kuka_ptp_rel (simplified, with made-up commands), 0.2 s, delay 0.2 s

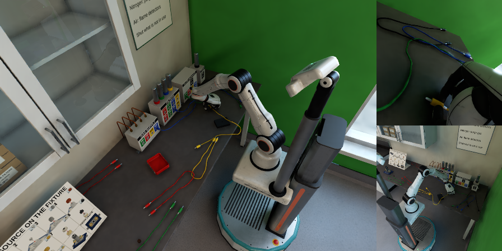R joints 18 37 97 -65 68 114, 577 -312 839, 9 -5 -99, -48 -88 0, 0, tips 27 53 153, 26 81 154, 9 64 89, -14 61 80, -31 59 72. Torso joints 508. Base. Camera -8 830 2049, 39 -55 -73, -85 -51 -7

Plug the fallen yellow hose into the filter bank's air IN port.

PTP_REL {A1 0.05, A2 -0.17, A3 0.28, A4 -0.03, A5 -0.13, A6 0.11}
